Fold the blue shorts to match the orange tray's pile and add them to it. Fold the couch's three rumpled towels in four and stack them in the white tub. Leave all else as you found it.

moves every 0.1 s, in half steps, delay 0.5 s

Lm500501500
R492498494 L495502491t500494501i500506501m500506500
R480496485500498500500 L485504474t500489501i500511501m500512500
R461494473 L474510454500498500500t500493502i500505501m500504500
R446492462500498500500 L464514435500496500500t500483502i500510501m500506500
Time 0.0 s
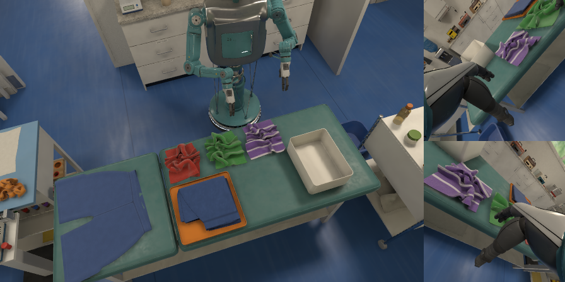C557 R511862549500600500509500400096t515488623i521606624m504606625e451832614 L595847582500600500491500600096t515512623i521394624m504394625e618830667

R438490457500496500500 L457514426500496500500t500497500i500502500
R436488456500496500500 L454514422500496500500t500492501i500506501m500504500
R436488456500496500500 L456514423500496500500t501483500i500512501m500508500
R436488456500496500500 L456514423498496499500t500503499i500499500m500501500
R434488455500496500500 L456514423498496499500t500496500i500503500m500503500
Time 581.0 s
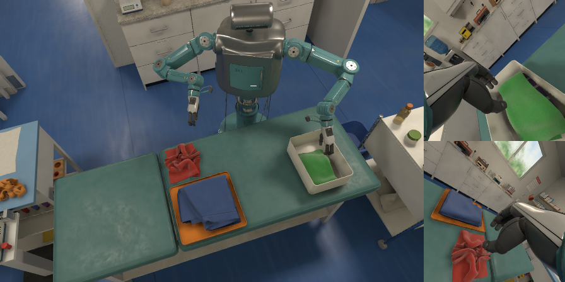C557 R459818491494595471479470407040t515520624i521574625m504575625e412796575 L628833452502600495479506598045t515483624i521423625m504423625e666781538

L466478561506504502500
L468482556504504502500
L473488549502504501500
L477492538502504501500
L484496528
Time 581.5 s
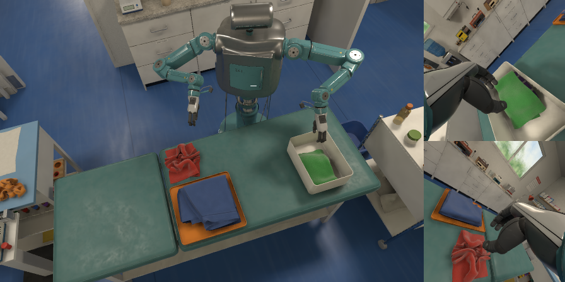C557 R459818491494595471479470407040t515520624i521574625m504575625e412796575 L619825467501600498484503599045t515483624i521423625m504423625e669768542

L492498514
hold
L500500500502500501500
hold
hold
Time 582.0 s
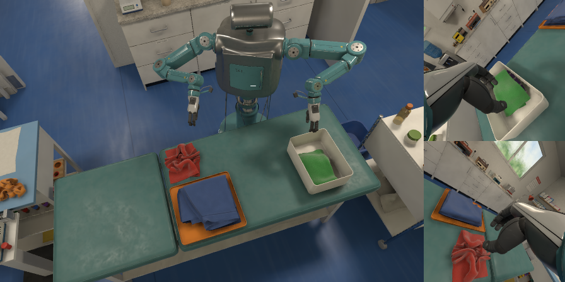C557 R459818491494595471479470407040t515520624i521574625m504575625e412796575 L612822479500600499487501599045t515483624i521423625m504423625e669760545

B501498499
B505491495
B510482489
B515471483
B520462477
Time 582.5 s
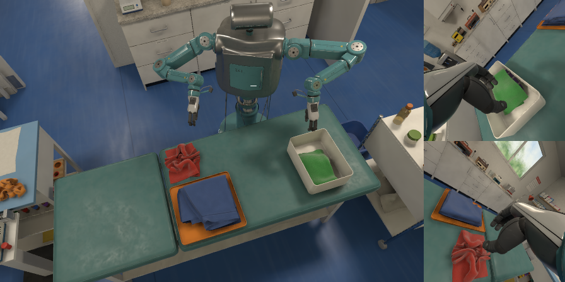C557 R459818491494595471479470407040t515520624i521574625m504575625e412796575 L612822480500600500487500599045t515483624i521423625m504423625e669760545

B523455473
B526450470
B528445468
B530442466
B530442466
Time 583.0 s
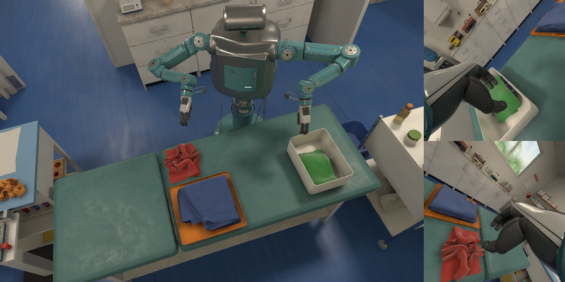C557 R441818492492595471474470408040t515520624i521574625m504575625e398796578 L594822473500600500492500600045t515483624i521423625m504423625e654760535

B529443466
B528446468
B526450470
B523456474
B519464478
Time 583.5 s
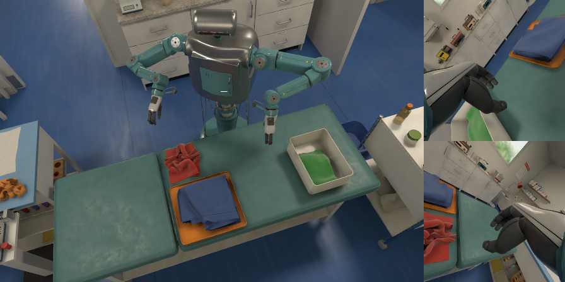C557 R395818498489595472463470412040t515520624i521574625m504575625e364796588 L544822460500600500504500600045t515483624i521423625m504423625e612760514

B514472483
B510482489
B505491495
hold
hold
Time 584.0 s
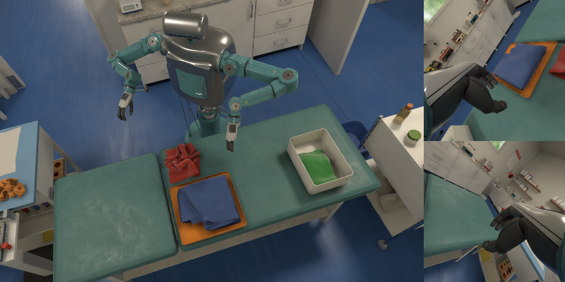C557 R357818508486595474454470417040t515520624i521574625m504575625e335796601 L501822454500600500515500599045t515483624i521423625m504423625e574760500

hold
hold
hold
hold
R514504493501504498500t500499500i500501500m500501500 L484502498500506500500t500498500m500501500
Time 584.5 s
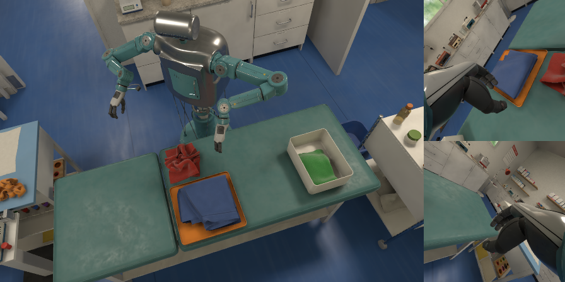C557 R350818510485595474452470417040t515520624i521574625m504575625e330796604 L493822454500600500517500599045t515483624i521423625m504423625e567760498

R527510483503508497500 L466506494500514500500t500497500
R543518470506512496500 L446512488500522500500t500493499i500503500m500502499
R554522464507516494500 L435516484500526500500t500499500i500500501m500501500
R561524463508518492500 L427520482502528501500t500496500i500503500m500502500
R560526465508520492500 L426522484501530498500t500503500i500501500m500500501
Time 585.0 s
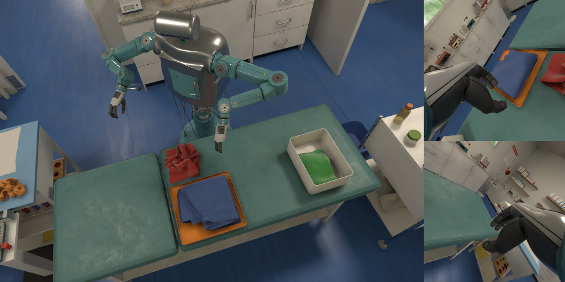C557 R351818510486596474451471418040t515520624i521574625m504575625e330797602 L492822453500600500519500598045t515483624i521423625m504423625e566762498

R557530467509520493500 L427524487501532498500t500503500i500501500
R554532469509518495500e550522428 L430524486500530500500
R554532469507518494500e550518437 L430526486499530502500
R554534470508518492500e554520443 L432530487500530500500
R553536472508518492500e556520450 L434532486500530500500
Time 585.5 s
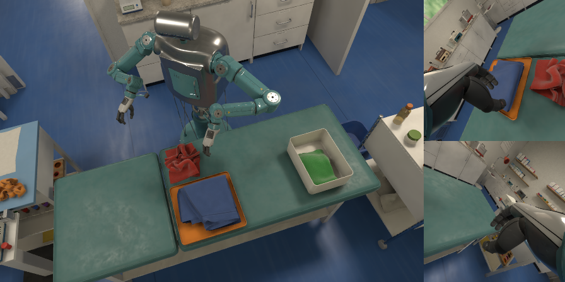C557 R364824501488598482438479425041t515519624i521575625m504575625e340809580 L475827450501600501541499591038t515479624i521425625m504425625e555789489

R553538472508518492500e537496448 L434534486502530501500
R549536475506518492500e518468442 L436534486502530501500
R546538478507518494500e514462445 L437534484500530500500
R545540480507518494500e526476453 L439534485500528500500
R547540481505518493500e540492462 L439536485499526502500
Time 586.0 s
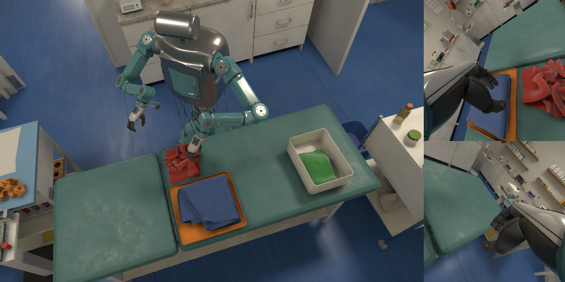C557 R379833494492599492425488435041t515519624i521575625m504575625e354815563 L457834446502600501565498576042t515482624i521425625m504425626e540801483

R551542482503516493500e549508471 L437540484499524502500
R551544482503514493500 L433544483500520500500
R553548483502514494500 L432548482500518500500
R550550484502514494500 L432548482500518500500
R544552488502514494500 L441554486500518500500
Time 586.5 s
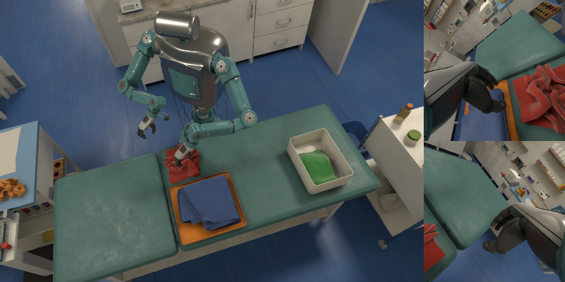C557 R392844488497600498414496448041t515519624i521575625m504575625e361809550 L440843442503600502582497557042t515482624i521425625m504425626e526807480

R534556491502514496500e541508489 L451556488498518499500
R525560493502512496500e525496487 L469560491498516499500
R513560495500510496500e512492488 L484562496500512500500
R504558500499506497500e505494493 L494562498
R500552500e504496495 L498554499
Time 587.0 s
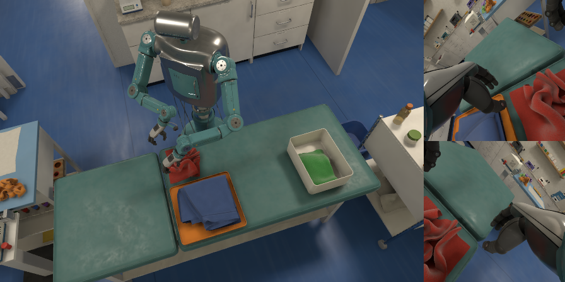C557 R405856484502600501408502460041t515519624i521575625m504575625e376813546 L423856438504600502591496541042t515482624i521425625m504425626e507810478

R500542500e507500499 L499544502
R500532500e506506502 L502532501
R499518502 L500516500
L500506500
hold
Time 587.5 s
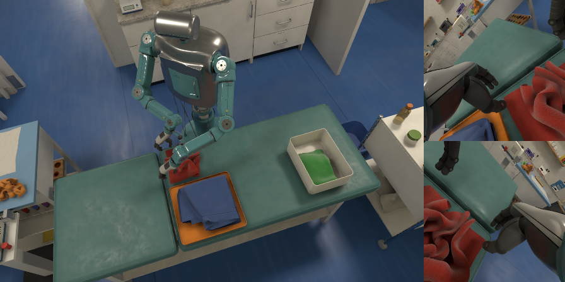C557 R408872483504600501406504467041t515519624i521575625m504575625e381812543 L418872437504600502594495533042t515482624i521425625m504425626e499813480

R500500500
hold
R500504500t501501500 L500506500i500501500m500501500
R500514500t501507500i500496500m500498500 L500514500t500495500i500504499m500503499
R499522497t500501500i500499500m500500501 L499522502500502500500t500499501i500502500m500502500
R499524497t500507499i500496499m500498499 L499524502t500497500i500502500m500502499
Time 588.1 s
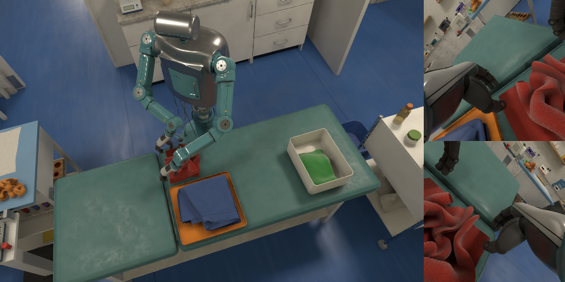C557 R408876483504600501406505467041t515519624i521575625m504575625e381813543 L418876437504600502594496533042t515482624i521425625m504425626e498814481

R498522499t500498500i500501500m500499500 L497524501t500501500i500499500m499500500
R500522500 L498522499m500499500
R500518500500502500500t500496501i500501501 L500518500t500501500i500499500m500499500
hold
hold
hold
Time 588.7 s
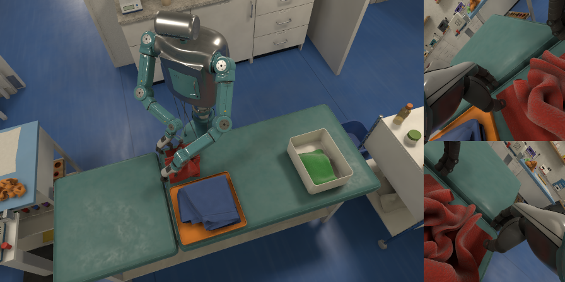C557 R408880483504600502406505467036t515523624i521573625m504575625e383814544 L418880437504600502595495532038t515480624i521427625m504427625e496815482

hold
hold
L500502500
R498506499500498500500 L500508500
R498512499 L498514499499498497500
R500514500 L500514500
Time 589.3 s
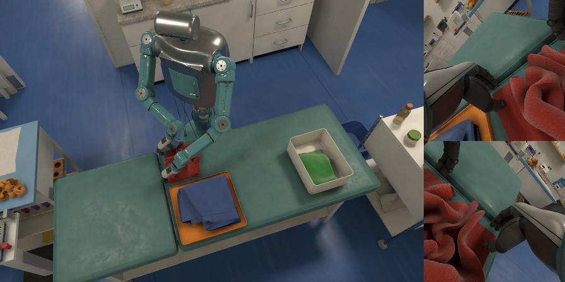C557 R408884483504600502405505468038t515520625i521573626m504574625e384815544 L418884437504600502595496532039t515480624i521427625m504426625e495816483

R502512501 L500510500
R502510501 L503510499t500499500
R500508500t500502500i500498500m500497500 Lt500497500i500501500m500502500
R500506500t500505500i500497500m500499500 Lt500496500m500501500
Rt501510498i500494499m500498499 L502508501t501488498i500506499m500503499
Rt501514497i500491498m500497499 Lt502479496i500511498m500506499
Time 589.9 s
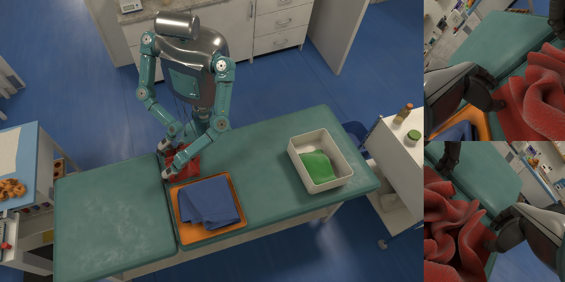C557 R408885482504600501406504467038t515520625i521573626m504574625e385816544 L417885437505600501594495533039t515481624i521427625m504426625e493816484

Rt500501500i500498500m500499501 Lt502477494i500514497m500507498
R499504502m500500501 Lt501485496i500510498
Ri500502501m500499501 L502504501t499508502i500495502m500499502
R499504502501500498500t500502500i500499500m500499500 L504504500t499505502i500497502m500497502
R503506503t501509498i500494499m500497499 L506506500t500499500i500501500m500500501
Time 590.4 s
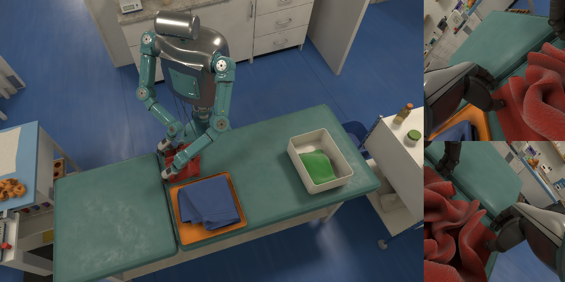C557 R408886482504600501406504467029t515525624i521569625m504571624e385816544 L417886437505600501594495533028t516473623i521431624m504430624e493816484

R505506504t502518495i500489497m500494498 L508508501501500498500t501489498i500507499m500504499
R506506502503500499500t502526492i500483495m500491497 L510508502t502484495i499511497m500507498
R504504502t503526490i499484494m500491497 L510506502502500496500t502479492i499515495m500508497
R504502502501500498500t502519492i499488496m500493498 L510508502t502478491i499517494m500507497
R504504502t502514494i499489496m500494499 L510508502502500496500t502480492i500517494m500506498
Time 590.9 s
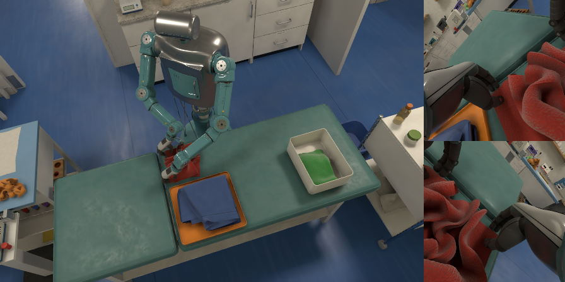C557 R408885482505600501406505467027t515527624i521568625m504569625e385816545 L418885437505600501594495533022t515470623i521434625m504432625e493816484

R506504502502500496500i500489496 L507506505502500496500
R507504503t501512495i500487495m500494498 L509506504502500494500t504483493i499515495m501505499
R507504503502500496500t501512495i500486495m500493498 L509508504t504482492m501506499
R509504504502500494500t501513494i499485494 L509508504502500494500i499517494m501507498
R509506504502500494500t501514494i499483494m501493498 L511510505503500493500t504481491i499518493m500507498
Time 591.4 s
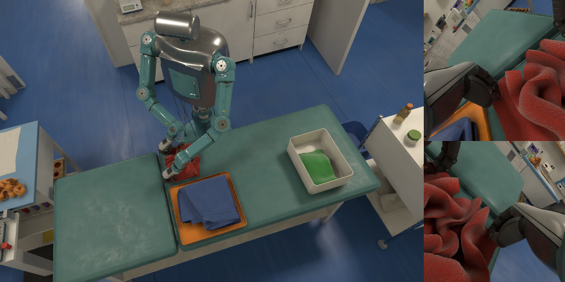C557 R409886483506600502406507467000t517548618i520556622m504559623e386816545 L419886437506600502594494533001t514457620i521441623m504440622e494816484

R509506504503498493500t501515493m501493498 L511510505503502493500m500508498
R509504504504498491500i499482493 L511508505504502491500i498518493
R512506503505500489500t501516492i497482492m500492497 L511510505505500489500t504480490i499519493m500508497
R512504503505500489500t501517491i496482492m500492496 L509510504505500487500t504479490
Rt501518491 Li499519493
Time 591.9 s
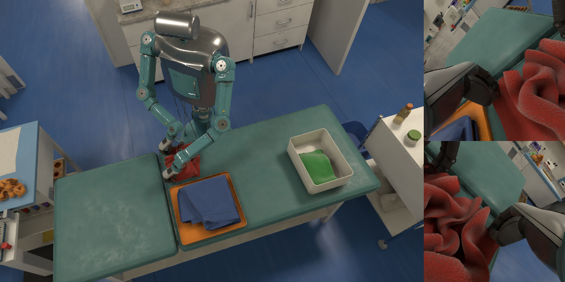C557 R410886483509600503406510468000t517549619i521556624m504557623e385816545 L420885438509600503594490533000t515456621i522440624m505441623e494816483

Ri501481492 L510508502
Rm501493497 Li499520492
Lt505478489m501508497
Rt504519490
hold
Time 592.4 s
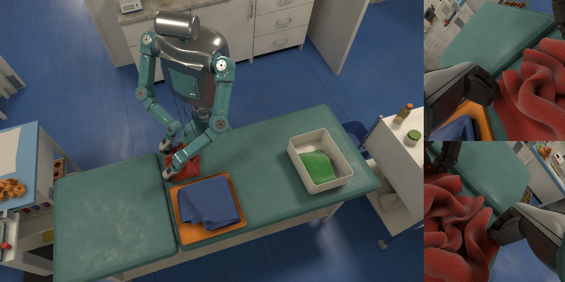C557 R412885484516599505407517468000t515548620i517556624m504555623e384817545 L421885438516599505593483532000t514456621i520441624m504442624e491814482

hold
Lt506477489m500508496
Ri503481491
hold
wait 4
R504500500 L509506499
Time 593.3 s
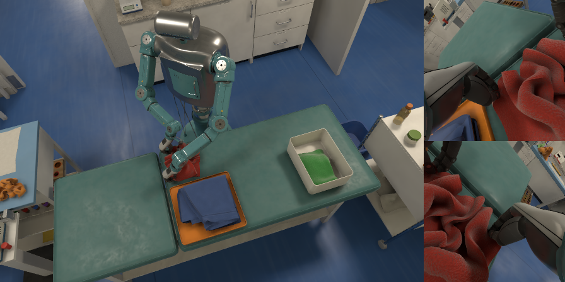C557 R412885484516598506407517468000t515547621i518555624m505554623e384817545 L421885439516599505593483532000t513457621i518441625m504443624e491814482

R504496500 L509500499
R504490500 L509494499i502521492
R502482501499500502500m500493497 L506486500500498500500
R500480500 L504482502499498502500m501509496
R500480500499500502500 L501480503499500502500t506476488
R500480500 L502480501499500502500
R500480500499500502500t504518490 L502480501499500502500i502521491
R500482500i500480491e497488492 L500484500
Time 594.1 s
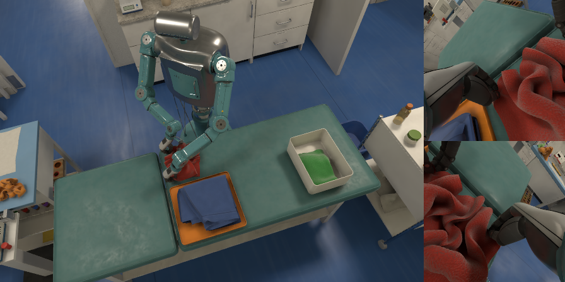C557 R412884484516598506407518468000t514549620i519555625m505552622e383816545 L422884438517598506593482532000t513457622i517441625m504443624e494814482

R503486499501500503500t500491505i502500501m499503503e496484490 L500486500t506475488
R501492498t500493505i501497501m499500503
Rt500495504i499496500
Rt500499501m500500501
Rt501510496i499491496m500496498
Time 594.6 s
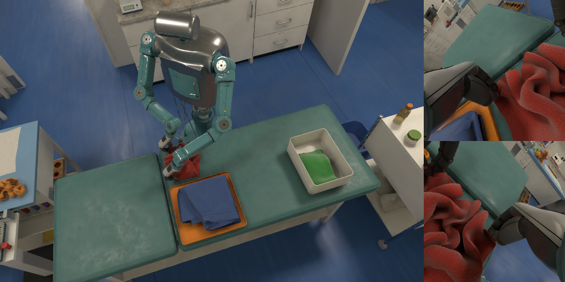C557 R412879484515599505407516468000t515549620i519555625m505551622e382815544 L422879439515599505593484532000t512458622i516441625m504443624e497814481

Rt501506498i499495498m500498499
R498500504499500502500t501497500i500502500m500505500
R498500506t501482501i501517501m500516501
R496502509498500504500t501478501i500526501m499525501
R495502511498500506500t500476500i499518500m500519500
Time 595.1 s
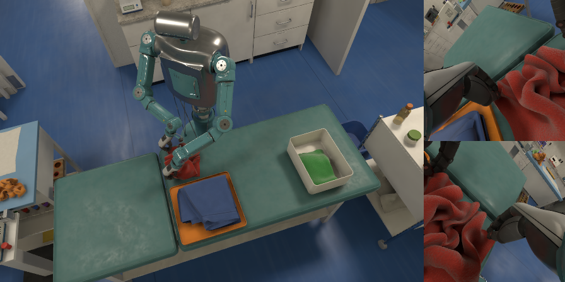C557 R412877484514599506406515468000t514544624i521552625m504551625e381813543 L423877439515599505593484532000t512457622i516441625m504443624e497814481

R495502511498500506500i499512499m501513500
R496502509498500506500
R497502507498500506500m500503500
R500504506498500506500
R498504504t500499500
R499506502499500502500
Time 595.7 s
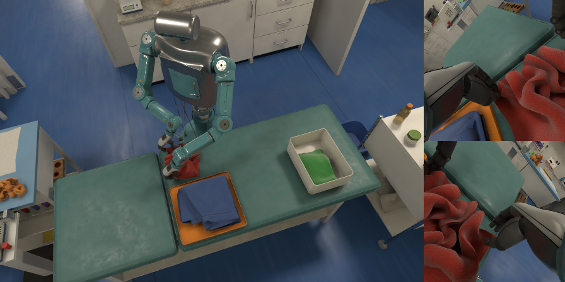C557 R412877486511599504406512468035t515524625i521574627m503573626e381814544 L423878439515599505593484532000t512457622i516441625m504443624e497814481

R499506502499500502500
R501508503499500502500
R500510500
R500512500499500502500
R500512500
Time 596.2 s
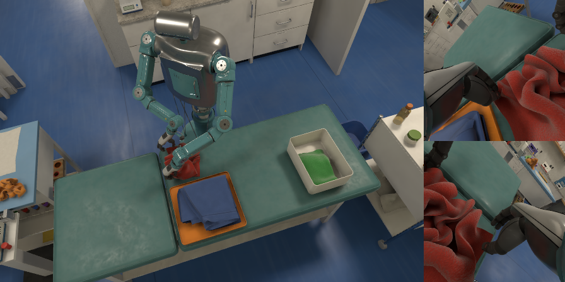C557 R411878487507600502406507467048t515516624i521578626m504579626e380815545 L423878439515599505593484532000t512457622i516441625m504443624e497814481

R499512502
R500512500
R502512501499500502500
R502508501
R500506500
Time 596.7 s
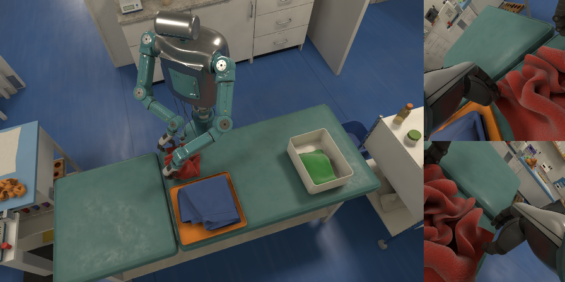C557 R411880488505600502406505467048t515515624i521578626m504579626e382816545 L423878439515599505593484532000t512457622i516441625m504443624e497814481

R500504500
hold
hold
hold
R500504500
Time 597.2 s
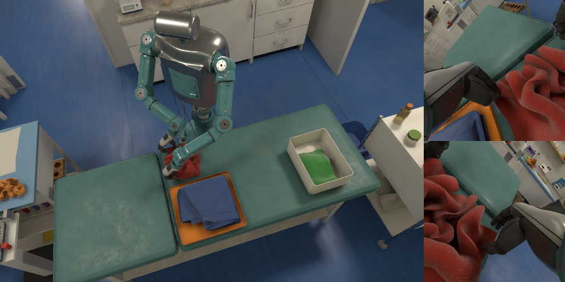C557 R411883488504600501406504468048t515515624i521578626m504579626e383817546 L423878439515599505593484532000t512457622i516441625m504443624e497814481

R498510499
R500514500
R500512500
R500510500
hold
Rt501502500i500499500m500499500
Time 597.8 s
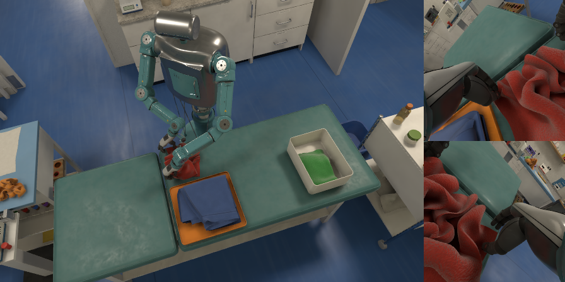C557 R411884488504600501406504467048t515515624i521578626m504579626e383817546 L423878439515599505593484532000t512457622i516441625m504443624e497814481

R499506502t501508500i500495500m501497500
Rt501514498i500491499m501495499
Rt501519497i500488498m500494499
R502506501t502521495i500485497m500493498
R502506501t501513498i500492499
R502504501t501512497i500494499m500494499
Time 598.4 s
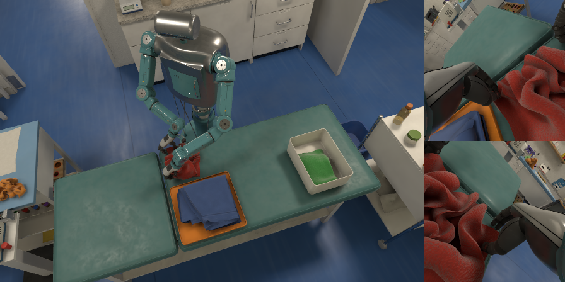C557 R410885488503600501405504468048t515515624i521578625m504578625e384817546 L423877439515599505593484532000t512457622i516441625m504443624e497813481

R501504503t501506499i500497500m500496500
R501506503500500500500t501507499i500496500m500496501
R504506502t500505500
R504506502501500498500t501509498i500494498m500495499
R506508502i500493498m500494499
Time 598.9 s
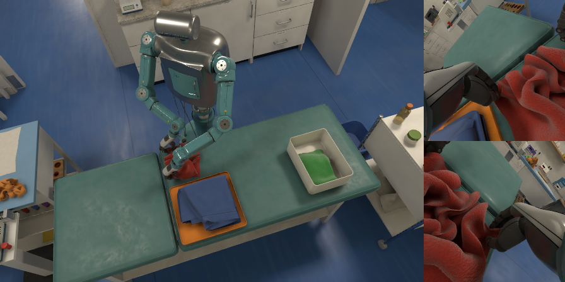C557 R411886488504600501406504467019t516532622i521564623m504569623e384818546 L423878439515599505593484532000t512457622i516441625m504443624e497814481

R507508505501500498500t501512496i499491497m500493498
R507506505501500498500
R507506505502500496500t502519492i499486495m500491497
R506506502t502519492i500484495m501491497
R506506502503500497500t502518492i500484494m501491497
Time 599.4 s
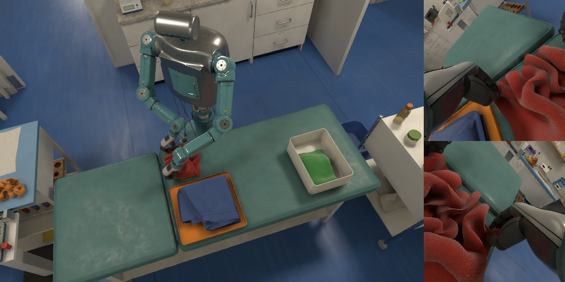C557 R412886488505600501406505467013t516536622i521562624m504566624e385818546 L423877439515599505593484532000t512457622i516441625m504443624e497814481

R509506504
R511508505502500494500t501517493i499483494m500491497
R511506505
R511506505503500493500t501517493
R513508505504498491500t501518492i498481493m500490497
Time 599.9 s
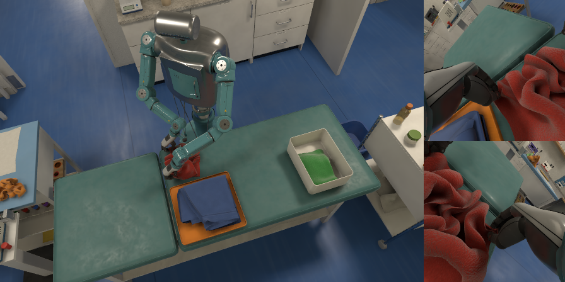C557 R413886489506600502406506468003t517543620i521560624m504562624e385818547 L422878439515599505593484532000t512457622i516441625m504443624e497814481

R513508505505498489500m500489496
R511506505505500487500
R510506506505500489500t502519491i500480492
Rm501490496
hold
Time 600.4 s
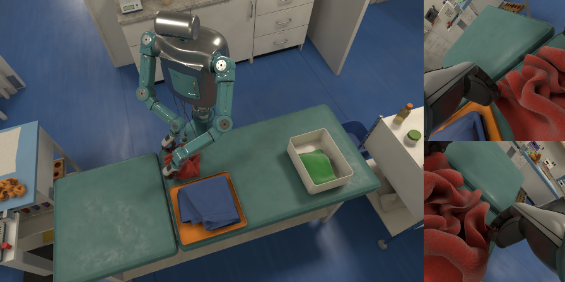C557 R414886489509600503406510468002t517544620i522561624m504562624e384818547 L422878439515599505593484532000t512457622i516441625m504443624e497814481

R506506502i498480492
Rt501520491
hold
Ri498480492m501490496
Rm501489495
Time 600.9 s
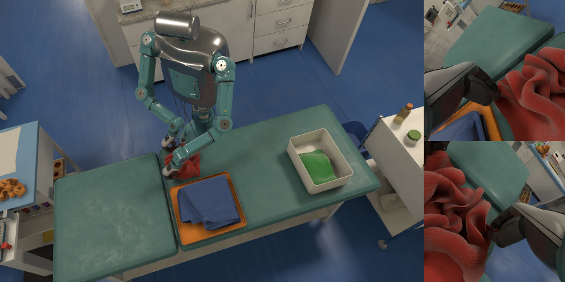C557 R415885489516599505407517468001t518544621i522560625m504560625e383818547 L423877439515599505593484532000t512457622i516441625m504443624e497814481

Rt502520490i499479491
hold
R505506504
R505500504 L500498500
R505492504 L502494501
R506480502500500500500 L501488503499500502500
R502470501499500502500 L501484503
R502468501500498504500 L501482503501500503500
R500468500 L501482503501500503500
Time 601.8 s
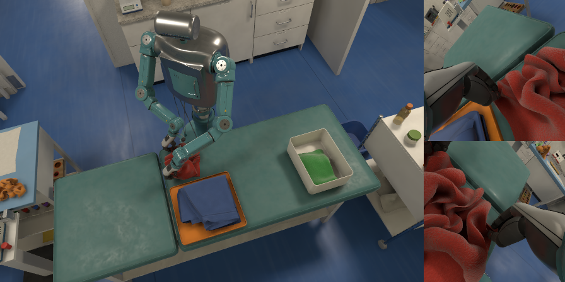C557 R415885489516599505407517468001t516544621i519560625m504560625e383818547 L423878439515599505593484532000t512457622i516441625m504443624e497814481

R500468500499498502500 L503482503499500502500
R498468504499498502500e485482489 L505480504499498502500
R498468506498498504500e481474483 L503478503498498504500
R495468507e481478488 L503478503498498504500
R494470508501498503500e484486496 L503480503501496503500
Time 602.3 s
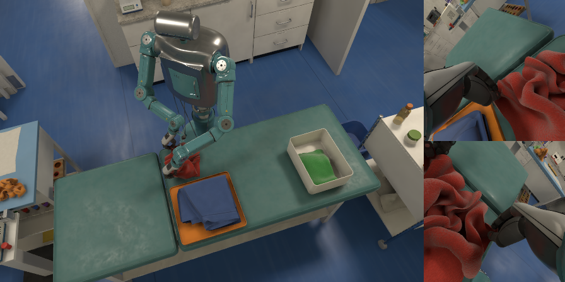C557 R416880490515599505407516468001t516544621i519560625m504560625e382817547 L423874439514599505593485532000t512457622i516441625m504443624e499813480

R495470511501498503500e486490498 L502478505
R494474510499498502500 L505480504499498502500
R494478508499498502500 L504482502
R497482507 L503486503499498502500
R498488506 L501490503
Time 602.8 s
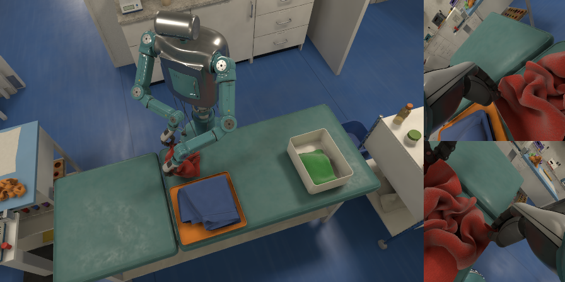C557 R416871491512599504407513466001t516544621i519560625m504560625e378813544 L423869440511599504593488534000t512457622i516441625m504443624e503813480

L502496501
R500498500 L500498500
hold
R500500500
hold
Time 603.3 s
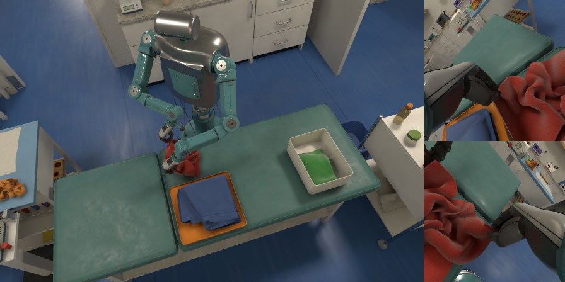C557 R414864493511599504407511464001t516544621i519560625m504560625e374811544 L424863441509600504593490536000t512457622i516441625m504443624e506812479

hold
hold
L498500499
hold
hold
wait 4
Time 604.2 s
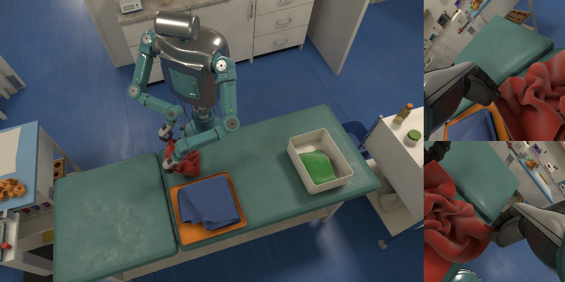C557 R414864493511599504407511464001t516544621i519560625m504560625e374811544 L424863441509599504593490536000t512457622i516441625m504443624e506812479

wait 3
R492486503499496502500 L501488503500496500500
R482472508499492502500 L505474504499492502500
R472456510499488502500e454464496 L508458506499488502500
R465446511499484502500e441440490 L511448509499486502500
R462440514498482504500e437426491 L511442511499484502500
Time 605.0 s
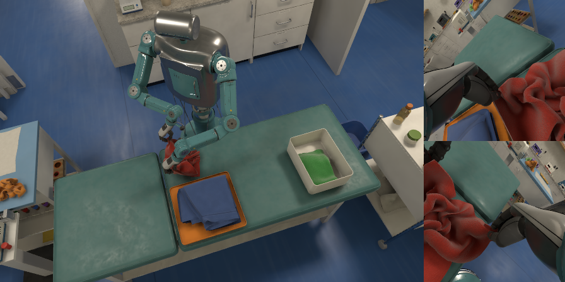C557 R414864493511599504407511464001t516544621i519560625m504560625e374811544 L424863441509599504593490536000t512457622i516441625m504443624e506812479

R459440515498484504500e440422494 L512442512499482502500
R458440513499484502500e442416498 L512442512499482502500
R459440511499484502500e446412504 L512442512499484502500
R457440510499484502500e450410510 L512442514499484502500m500509496
R457442510500484504500e454412516 L514442514499482502500
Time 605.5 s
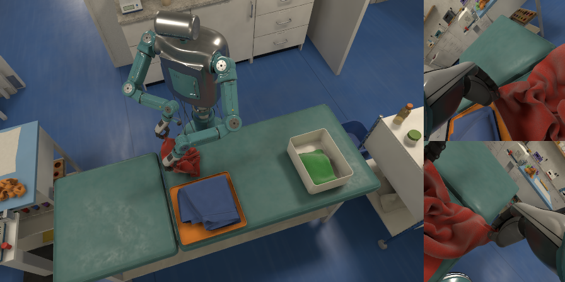C557 R408854496508600504411509455001t517544621i519560625m504559625e362800543 L426854443507600504589492545000t512457622i517441625m504443624e511810478

R455442509500482504500e456428527 L514444514499482502500
R456442507499482502500e457444536 L514444514499484502500
R456442507499484502500 L515444515497484501500
R454444507499484502500 L515444515497482501500
R453444504497482501500t501520490 L515444517499482502500
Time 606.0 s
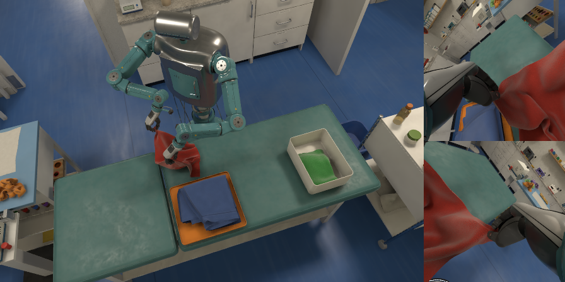C557 R396838499505600503419506442001t517544621i519560625m504559625e349777545 L429838446505600504581494558000t512457622i517441625m504443624e514807477

R452446506499482502500 L514446519499482502500
R450444505499482502500 L516446520498482499500
R450444505497482501500i501478491 L516446518498482499500
R448446504497482501500 L516446520499482502500e493472486
R451448503499482502500 L516448520499482502500e501456481
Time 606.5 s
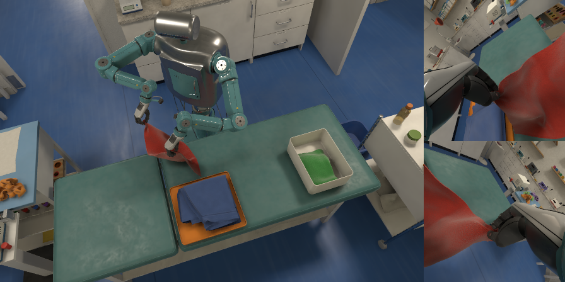C557 R385823501502600502429503430000t518544621i519560625m504559625e337766557 L433823450502600502571497571000t511457622i517441625m503443624e515804475

R454452500499484502500t498521490i495479491 L516454518497484501500e507450479
R461462501497486501500m500490496 L513462516498488499500e505456483
R470472500497490501500 L510470513500490500500e503466488
R478478501499494502500t499522490i498478491 L508478508500492500500e501474492
L505490504e502484494
